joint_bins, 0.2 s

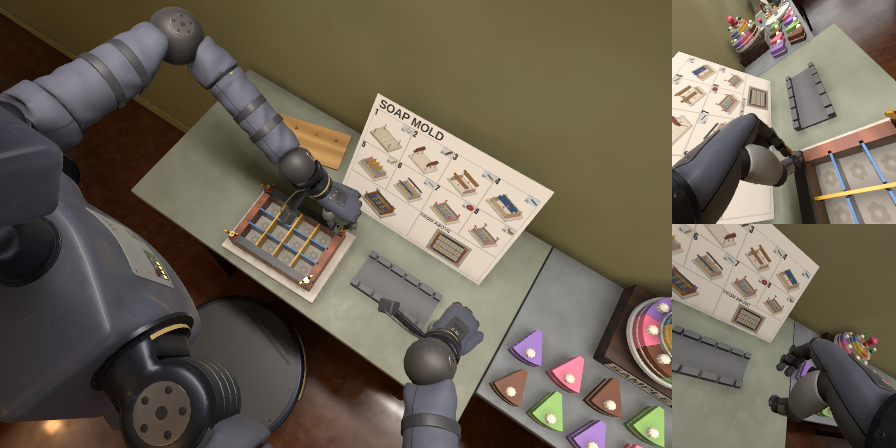R joints 99 88 -124 124 -138 44 -121, 441 -372 198, -1 0 -100, 100 -1 -1, 36, tips 15 21 125, 24 72 126, 6 72 126, -10 40 66, -21 39 59. L joints 81 16 -122 94 46 -26 47, 473 -55 90, 0 1 -100, -48 88 1, 0, tips 33 -40 121, 16 -59 124, 7 -45 63, -10 -42 57, -22 -41 52. Torso joints 876. Base. Camera 200 -334 1054, 25 28 -93, 75 -66 1

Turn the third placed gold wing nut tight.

128 128 128 128 128 128 128 95 128 128 128 128 128 128 128 128 128 128 128 128 128 128 128 136 123 116 124 145 144 112 0 128 128 128 128 128 128 128 128 128 128 128 128 128 128 128 128 128 128 128
